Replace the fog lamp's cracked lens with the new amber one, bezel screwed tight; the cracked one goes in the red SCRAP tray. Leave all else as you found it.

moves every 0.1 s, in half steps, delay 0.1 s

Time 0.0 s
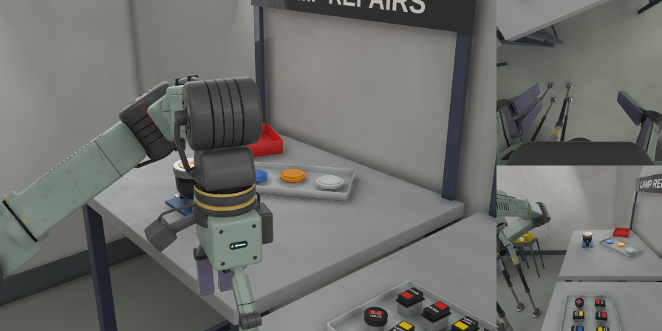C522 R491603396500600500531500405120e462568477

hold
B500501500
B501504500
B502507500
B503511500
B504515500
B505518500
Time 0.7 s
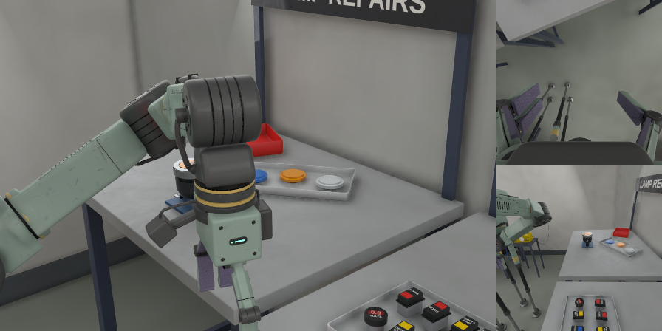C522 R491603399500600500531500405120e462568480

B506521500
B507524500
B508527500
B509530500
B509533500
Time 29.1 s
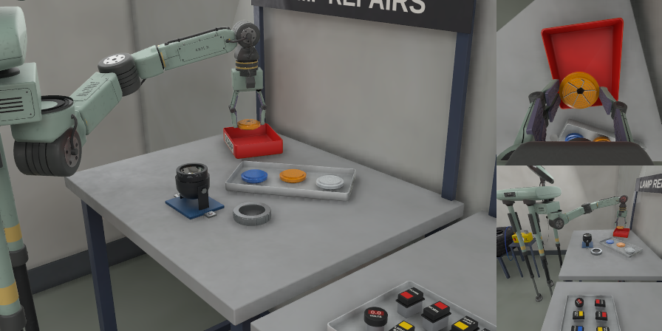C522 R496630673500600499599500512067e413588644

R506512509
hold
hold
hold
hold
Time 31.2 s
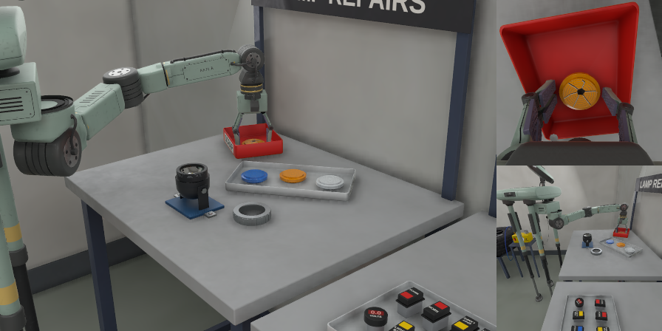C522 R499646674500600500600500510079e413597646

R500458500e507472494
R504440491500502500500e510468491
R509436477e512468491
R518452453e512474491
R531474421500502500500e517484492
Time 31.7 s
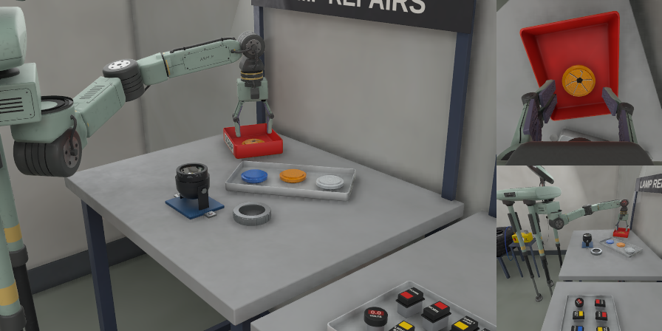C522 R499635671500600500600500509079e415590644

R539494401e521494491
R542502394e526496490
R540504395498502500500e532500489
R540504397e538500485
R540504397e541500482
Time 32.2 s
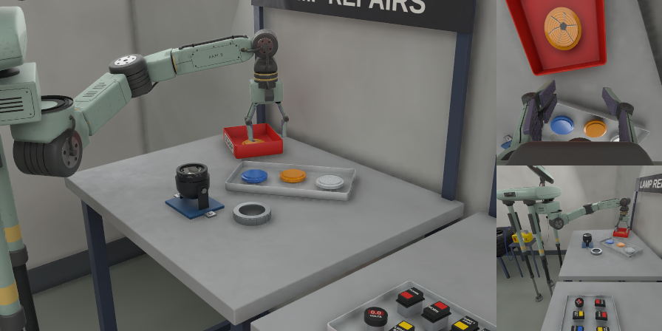C522 R509632646500600500600500507079e421588641

R542504394500502500500e544498478
R539508399e546496475
R539514401500502500500
R531522419
R519530450498502500500
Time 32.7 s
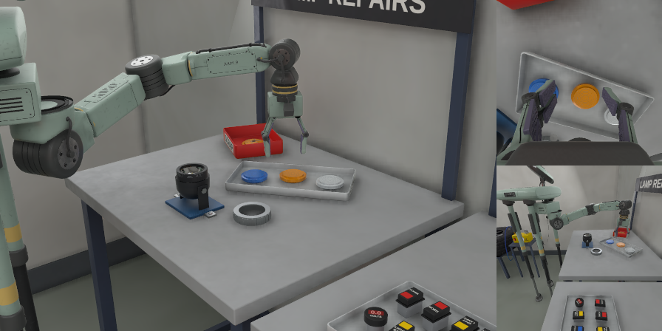C522 R520634618500600501600500506079e433588635

R509526477498502498500
R503512493
hold
hold
R502518502
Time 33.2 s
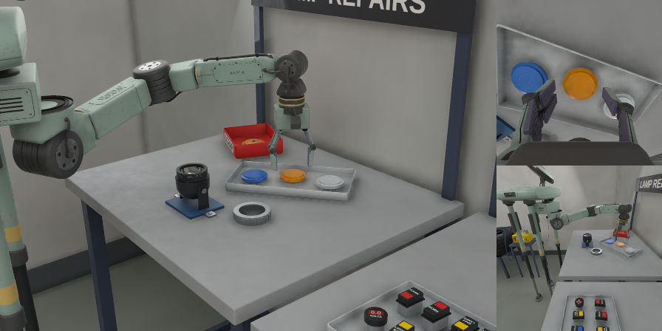C522 R523639611500600500600500505079e436591634

R504536501
R502536502e502510502
R500524502
hold
hold
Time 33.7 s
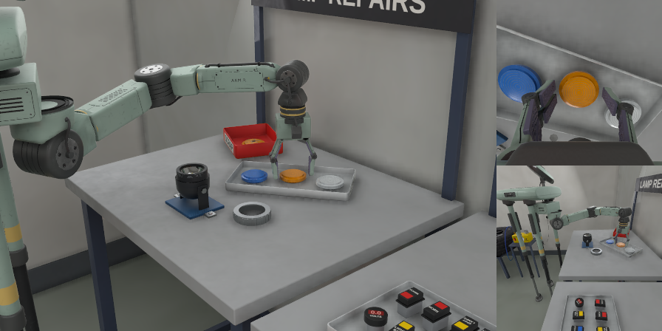C522 R524646611500600500600500505079e437593634

R500500500
hold
R500500500500500500485
hold
hold
hold
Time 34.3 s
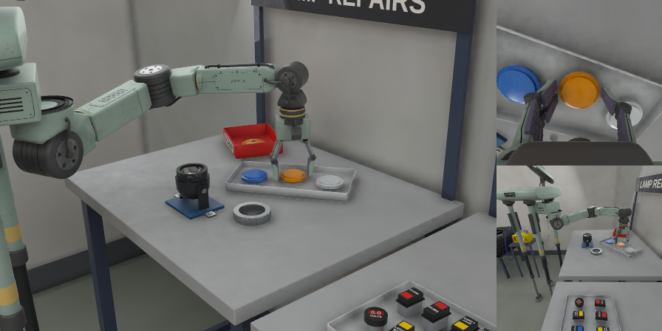C522 R523646611500600500600500505072e436593634

R500498500
R500486500
R498468498
R486450493
R472442486500498500500
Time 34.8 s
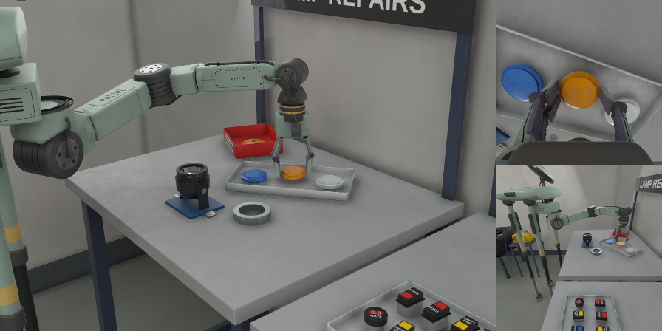C522 R523643611500600500600500505067e436592634

R451442472500496502500e467464510
R432450462500496502500e456466516
R418456457500496500500e447472520
R416460456498496500500e447476518
R416462454498496502500e452476513
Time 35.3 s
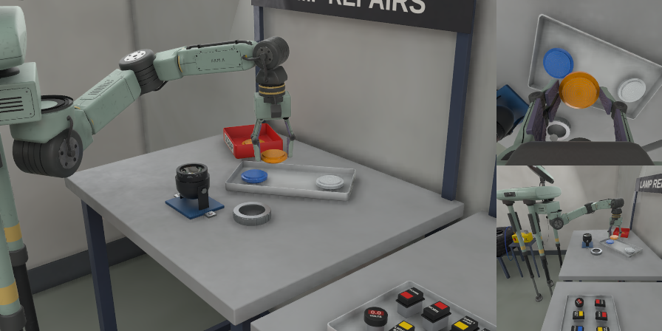C522 R509628603501600501600499508067e426584638

R416464454499496504500e455476510
R413468452498496502500e453478511
R413474452498496502500e455480508
R413480452498496502500e453484509
R413486452498496502500e456486506
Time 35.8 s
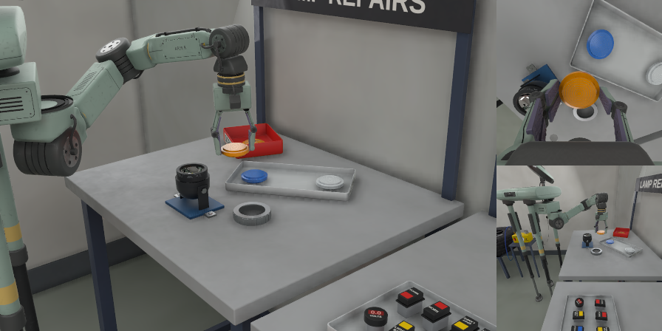C522 R485619590501600501599499512067e413577641

R413494452498496502500e458488505
R420504455498496502500
R443514468
R467520483498498502500
R486516493
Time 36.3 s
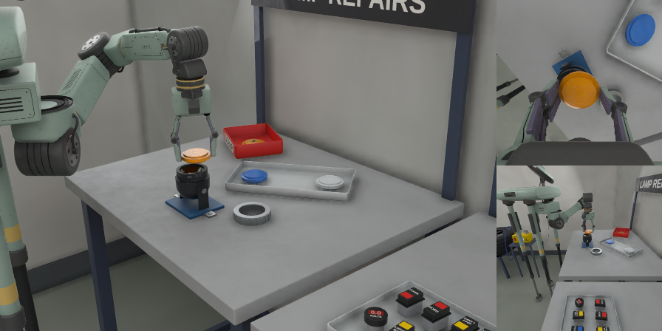C522 R464619579501600501599499515067e402574642

R497506497
hold
hold
R500508500
R500518500
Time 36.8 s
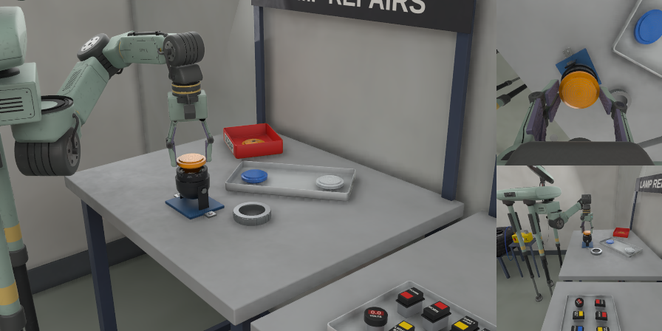C522 R463621578500600500599500516067e402575642

R502518500
R500514500
R500510500
R500506500
hold
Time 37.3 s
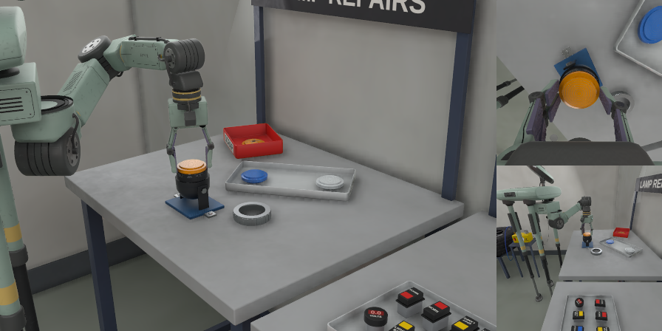C522 R463624578500600500599500516067e402577643

hold
R500502500500500500529
hold
hold
hold
hold
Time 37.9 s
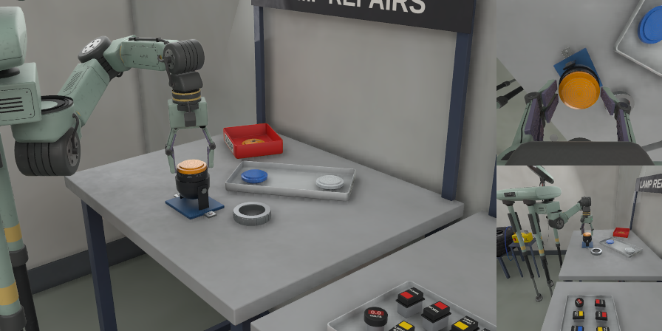C522 R463625578500600500599500516078e402577643

hold
hold
hold
R503490497
R513472493500498500500
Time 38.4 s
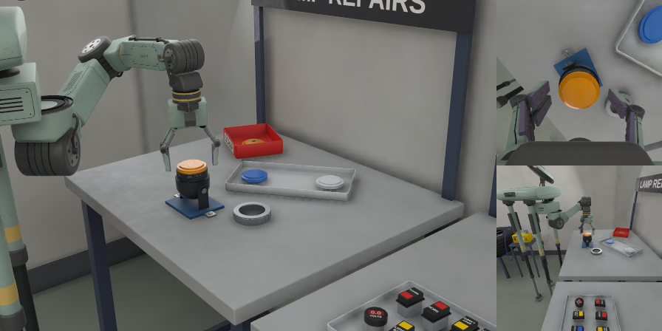C522 R463625578500600500599500516096e402577643

R535468482500496500500
R566478465
R588492453500498500500
R599500449500496500500
R594516452
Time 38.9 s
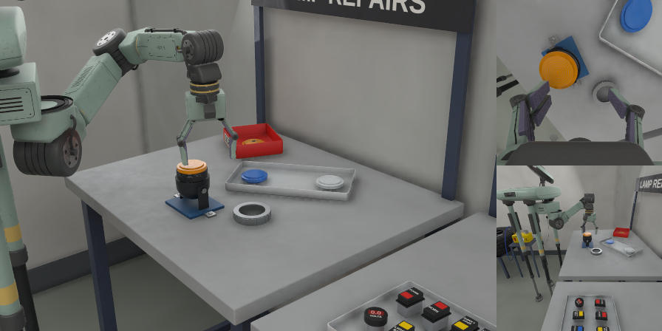C522 R476619571500600500598500518096e416571637

R584538456500496498500e577502460
R566564465e561516472
R542586478500496498500e542532488
R522586489e525536501
R509568496499498496500e512528506
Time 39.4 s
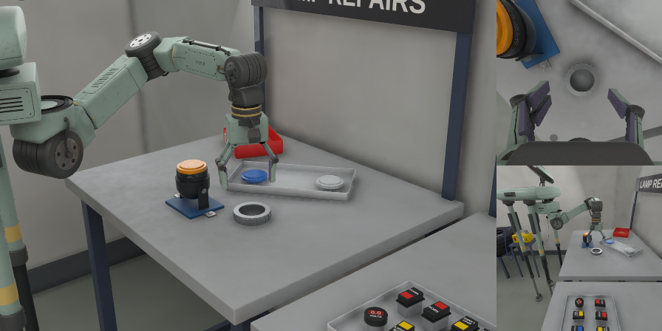C522 R496632560499600500598501522096e436573627

R502542498500498498500
R500518500
hold
hold
hold
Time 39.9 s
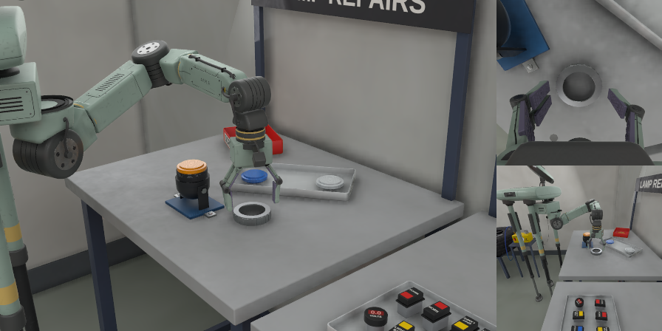C522 R497642560500600500597500523096e438578628

R498516500
R498532502
R500532502
R500522500
hold
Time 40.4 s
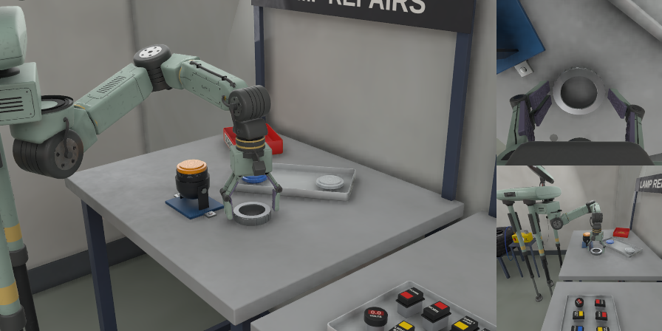C522 R497648560500600500597500523096e439580629

R500502500
R500500500
hold
R500500500500500500474
hold
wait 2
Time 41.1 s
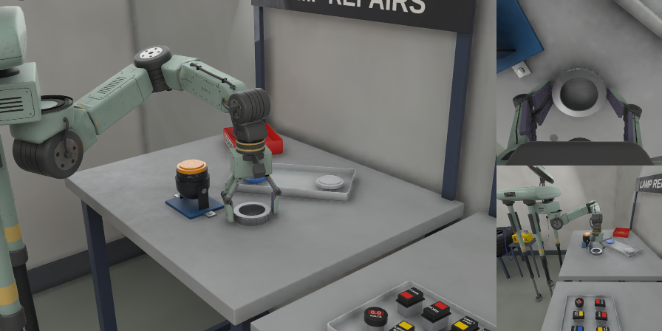C522 R497648560500600500597500523089e439581629

hold
hold
hold
hold
R500496500500498500500
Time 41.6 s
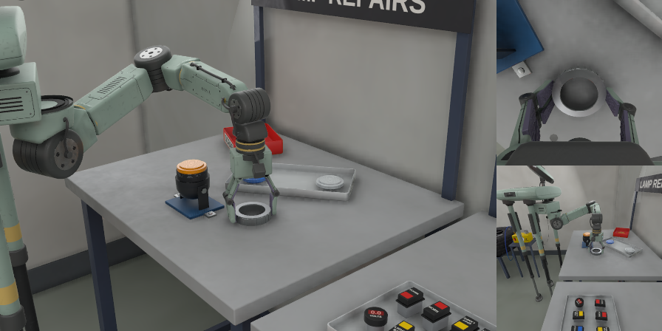C522 R497648560500600500597500523083e439581629

R500476500500496500500
R498452500500492500500e489472496
R495426503500488500500e482460494
R491410506500488500500e476456495
R480408511500488500500e471462500
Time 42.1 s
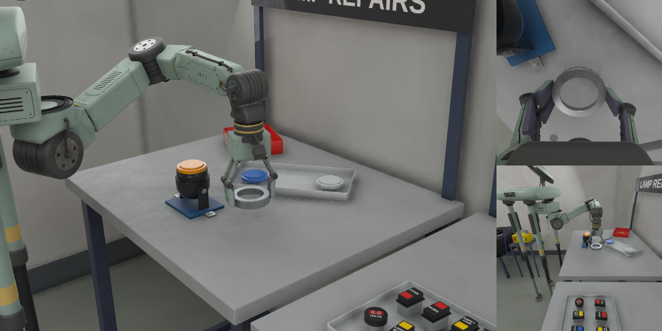C522 R496636560500600500595500530083e437575628

R467412516500486500500e470486513
R449434526500486500500e459500526
R431456538500486502500
R420478543500486502500
R416492544500486502500e412498536
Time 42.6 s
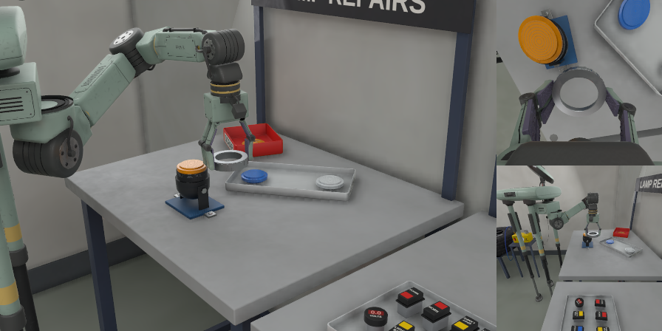C522 R483618567501600500591499542083e425571633

R414500544500486502500e400492531
R423506540500486502500e409496523
R443514529500486502500e432504518
R467520518500488502500e454498506
R485514507500492502500e477492499
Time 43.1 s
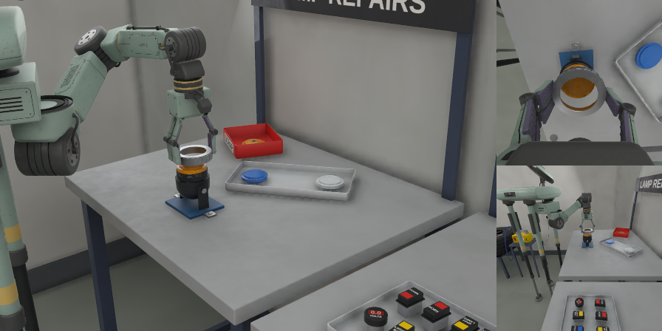C522 R464619577501600500585499553083e401570641

Re492496500
hold
hold
R500514500
R500526500e498504502
R500524502e496500501
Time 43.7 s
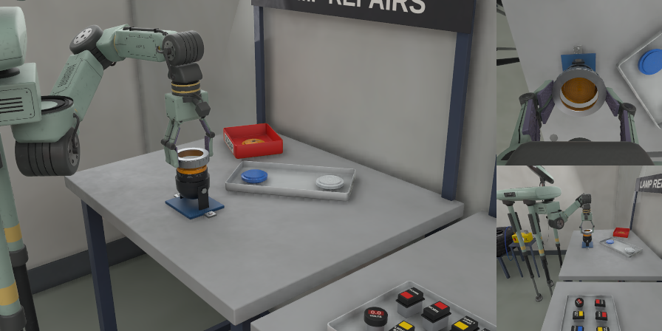C522 R462621578500600500583500555083e399570641

R500516502e496500501
R500514500e498500500
R500512500500506500500e500504502
R498508502502528502500e510514506
R498504502502554502500e517528511
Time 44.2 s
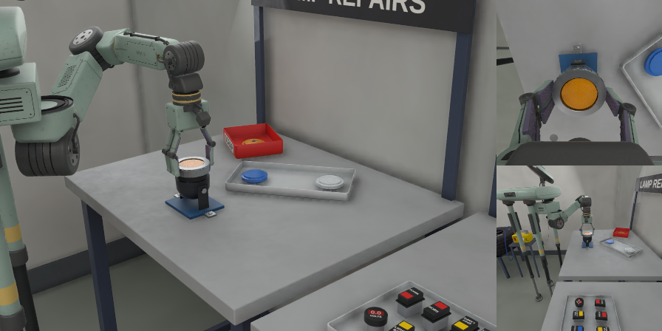C522 R463626578501600499584500554083e398570641

R498504502502580500500
R498504502502602500500
R500504502502608500500
R500504502502610500500e516530507
R500504502502610500500e498498500
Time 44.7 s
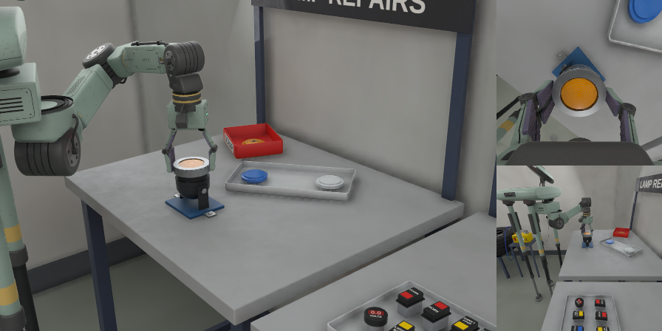C522 R463626577500600500598500481083e405583645

R500504502500608500500e497502503
R500504502500608500500e500500500
R500504502500608500500e502506502
R500504502500608500500e500506502
R502504502500610498500e496496499
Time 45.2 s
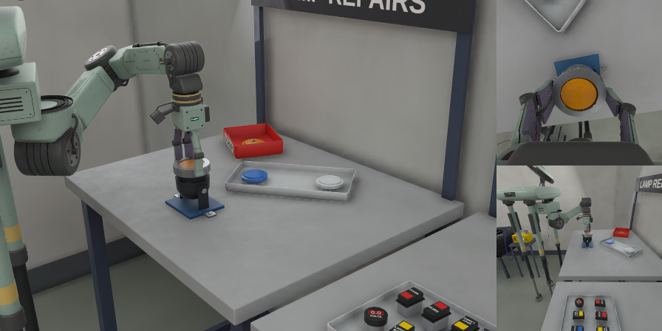C522 R462626578500600500535500406083e405584645

R502504502500610498500e498502500
R502504502500608498500e502506500
R502504502500612500500e496498501
R502504500500612500500e498502502
R502504500500610500500e499506504
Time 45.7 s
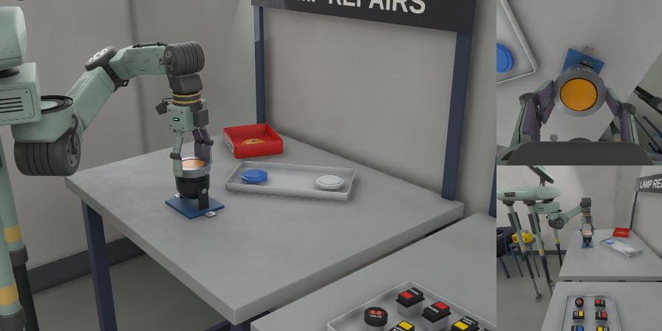C522 R462626578500600500438500421083e405583645

R502504500500608500500e500504502
R502504500500608500500e500504502
R502504500500610500500e500500500
R500504498500610500500e498500500
R500504498500608500500e497502503
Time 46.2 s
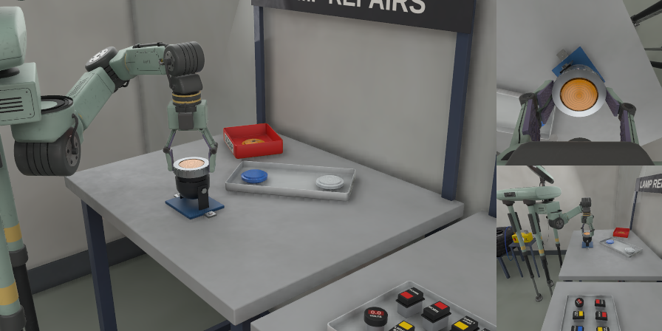C522 R463626578500600500401500513083e405584645

R500504498500610500500e498500500
R500504498500612500500e498500500
R500504498500610500500e504508501
R500504498500610500500e500504502
R498502498500608500500e496494499
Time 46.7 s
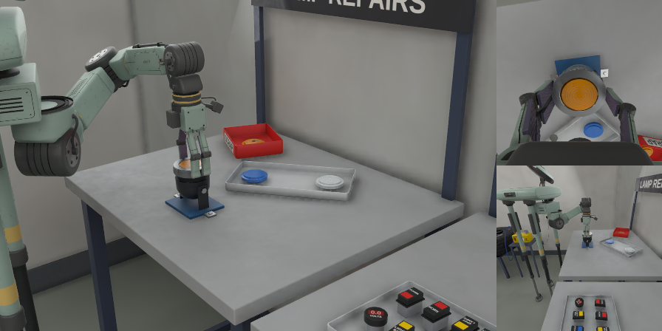C522 R463626578500600500460500591083e405584645

R498502498500610500500e500506502
R498502500500612502500e516532507
R498502500500606502500e526546506
R498502500500580500500
R498502500500552500500
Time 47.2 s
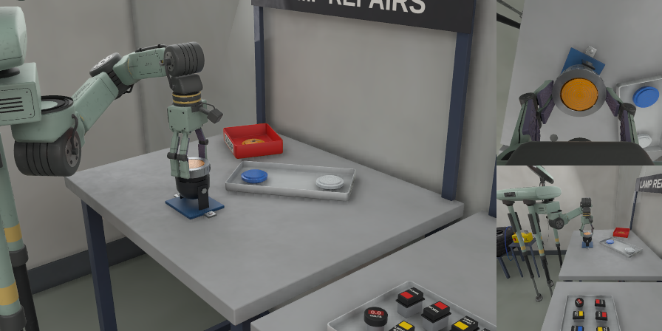C522 R463626578500600500555500583083e408589646

R498502500500526500500
hold
hold
R498502500500500500510
hold
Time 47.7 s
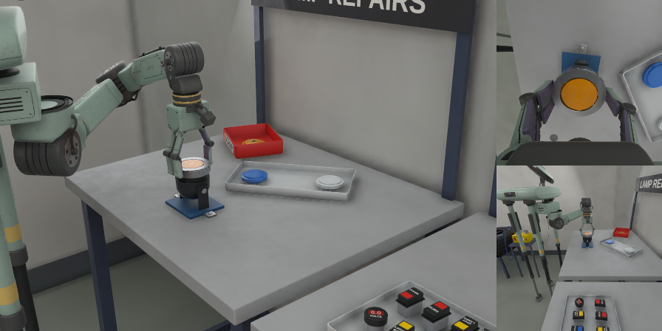C522 R463626578500600500574500568083e411594646

hold
hold
R500500502500496500500
R500500502500472500500e489480498
R500500500500444500500
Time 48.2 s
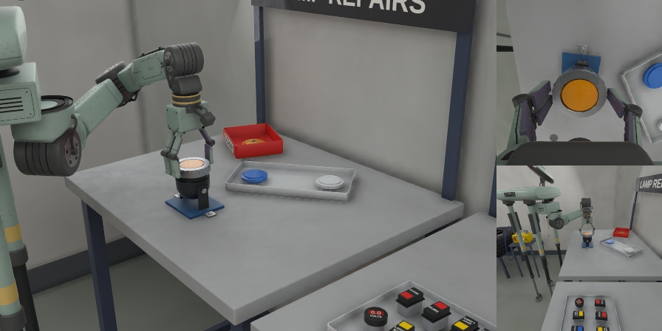C522 R463627578500600500573500568093e410594646

R500500498500420500500e476454495
R500500500500402500500
R500498500500392500500e467440489
R500500500500392500500e466436485
R500500500500392500500
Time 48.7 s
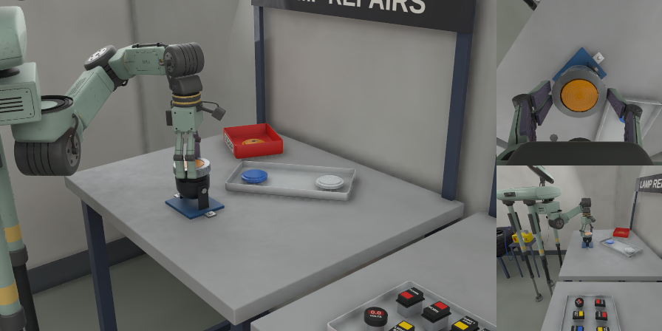C522 R463626578500600500504500600093e404581644

R500498500498392500500e486476493
R500500500498394500500e500504502
R500500500500394500500e505510503
R500500500500392500500e498498498
R500500500500392500500e498496498
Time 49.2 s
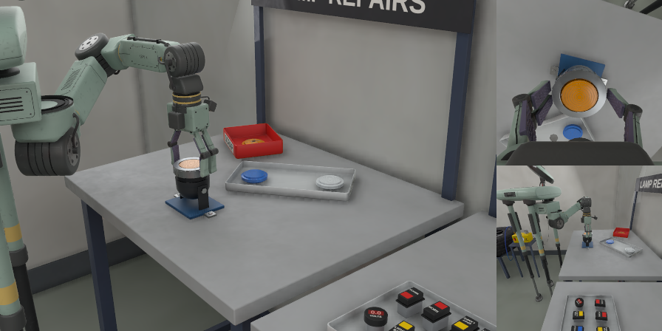C522 R463626578500600500417500556093e401575643

R500500500500392500500e502504502
R500500500500390500500e502504502
R500500500500392500500e502502500
R500500500500392500500e500500500
R500500500500392500500e500498500
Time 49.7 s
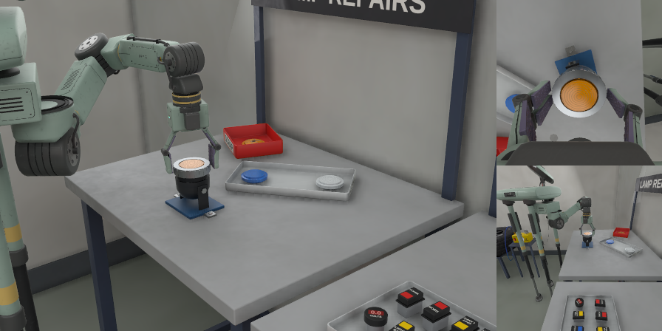C522 R463626578500600500409500458093e400575643

R500500500500390500500e500498500
R500500500500392500500e504506501
R500500500500390500500e500498498
R500500500500390500500e498494498
R500500500500392500500e502504502
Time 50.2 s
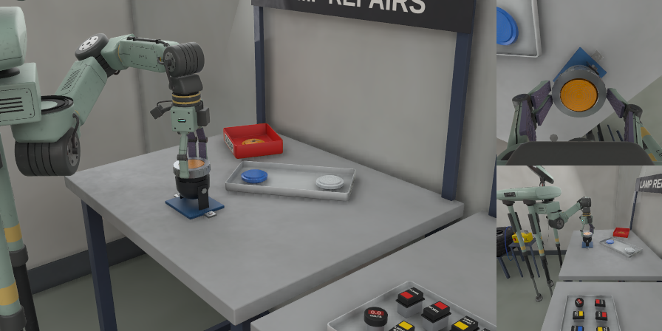C522 R463626578500600500489500401093e400574642

R500500500498394500500e498498498
R500500500498394500500e496496499
R500498500500390500500e502502502
R500500500500390500500e505508503
R500500500500392500500e498496498
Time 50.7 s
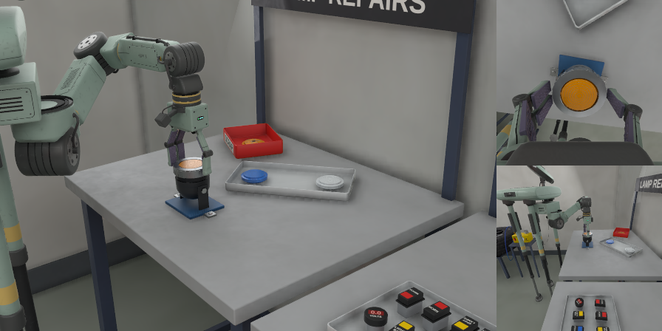C522 R463626578500600500579500439093e400574642

R500500500500392500500e498496498
R500500500500394500500
R500500500500396500500
R500500500500420500500
R500500500500450500500
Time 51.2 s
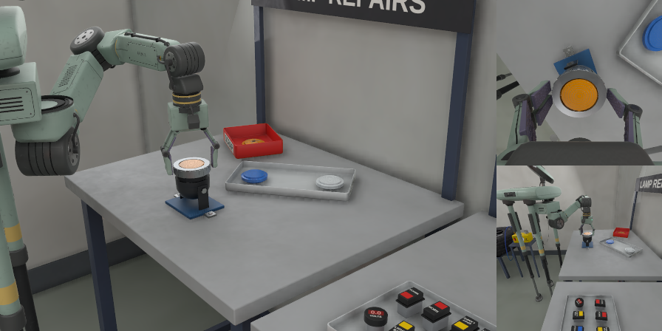C522 R463626578500600500594500534093e398569640

R500500500500476500500
R500498500500492500500
hold
hold
R500502502500502500477
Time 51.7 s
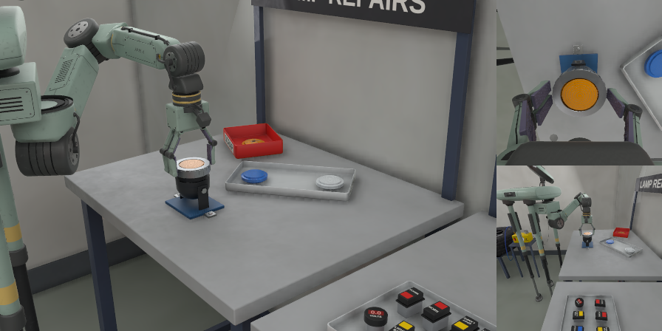C522 R463626578500600500583500556093e396565638

hold
R500500500
hold
hold
hold
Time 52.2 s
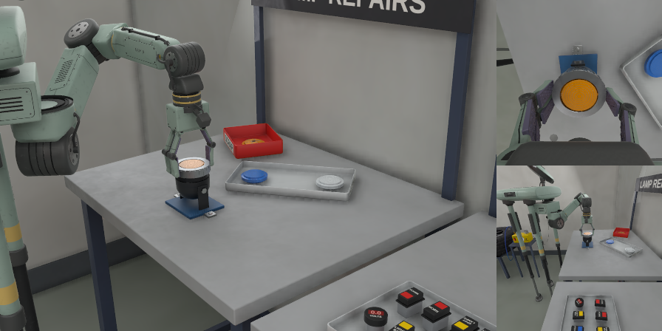C522 R463626578500600500584500555084e396565639

hold
hold
R500500500500504500500
R500500500500526500500
R500500498500554500500
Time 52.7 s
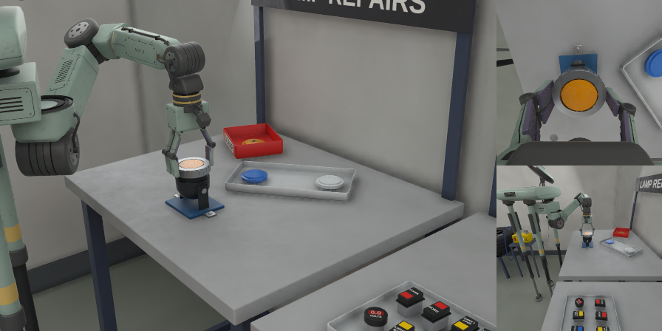C522 R463626578500600500584500554083e396565639

R500500498500582500500
R500500498500600500500
R500500500500608500500
R500500500500608500500e530560516
R500500500500606500500e514530507
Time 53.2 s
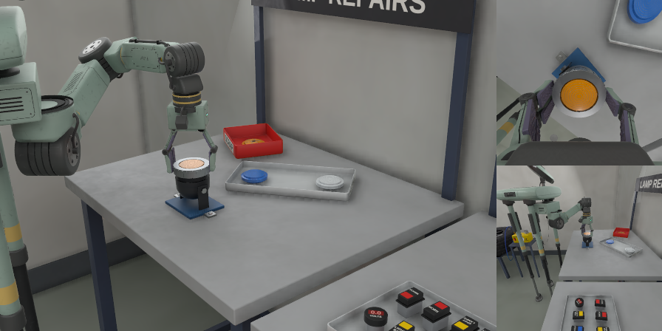C522 R463626578500600500598500480083e403579644

R500500500500608500500e505514503
R500500500500608500500e500504502
R498500500500608500500e496494499
R498500500500608500500e498500500
R498500500500608500500e500504500
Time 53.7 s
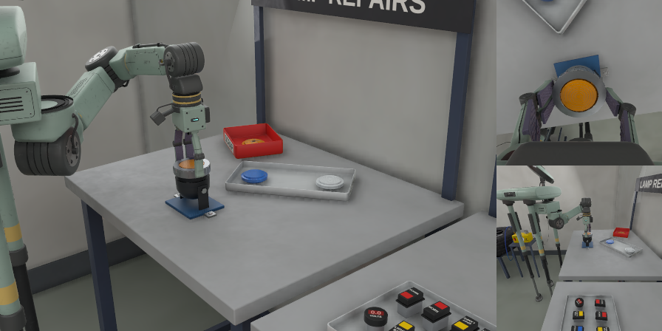C522 R463626578500600500534500406083e405583645

R498500500500608500500e502500498
R498500500500608500500e500502500
R498500500500606500500e498500500
R500500500500608500500e498494498
R500500500500608500500e498498500
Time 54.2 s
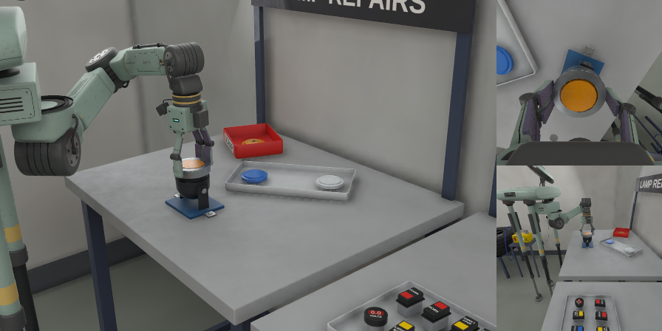C522 R463626578500600500437500422083e405584645

R500500502500608500500e498500500
R500500502500606500500e498500500
R500500502500610500500e502506502
R500500502500610500500e502502500
R500500500500608500500e498492498
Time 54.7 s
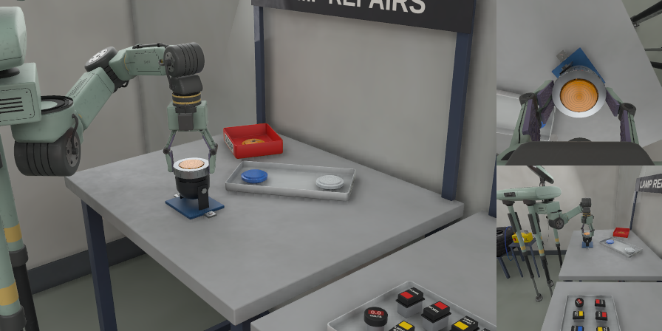C522 R463627578500600500401500514083e405584645

R500500500500608500500e504502499
R500500500500606500500e500500500
R500500500500610500500e496492499
R500500500500610500500e502500500
R500500500500612500500e504502499
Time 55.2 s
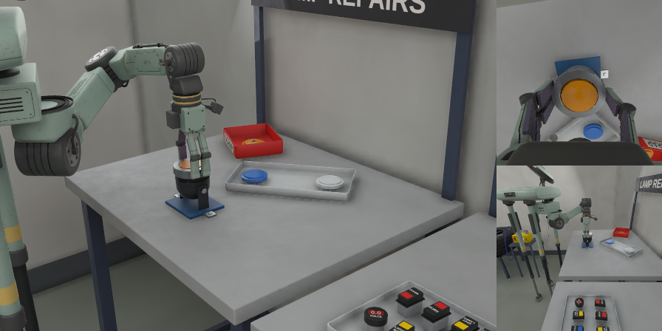C522 R462627578500600500458500591083e405583645

R500500500500618500500e511522504
R502500500500622498500e524546507
R498500500500616500500
R498500500500592500500e528550504
R500500500500564500500
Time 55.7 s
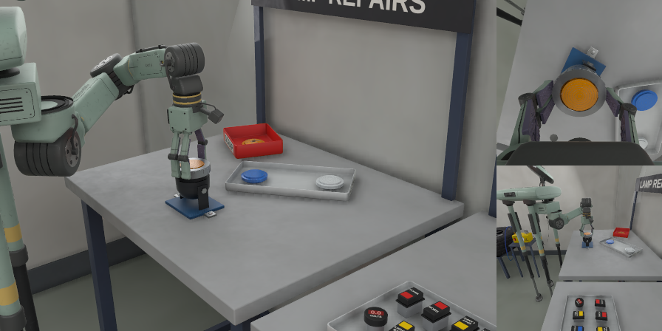C522 R463627578500600500551500586084e409590646

R498500500500536500500
hold
R500502500
hold
R500502500500510500516
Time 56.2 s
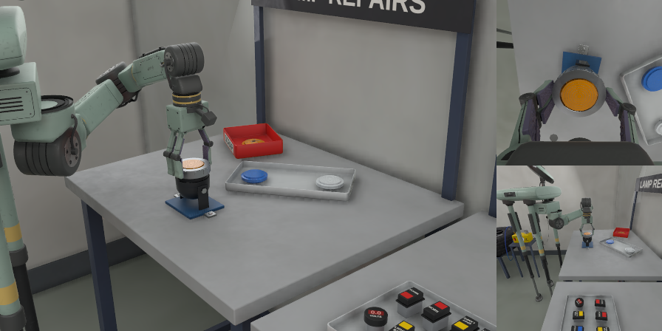C522 R463626578500600500571500571083e411594646

hold
hold
hold
hold
hold
